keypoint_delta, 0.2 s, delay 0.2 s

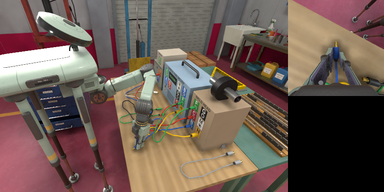R -29 703 547, -12 99 -10, -66 0 75, 17. Base. Camera 1549, 0 57 82, 100 0 0

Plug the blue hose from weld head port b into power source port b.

R502483501487500513510500488 B500500500
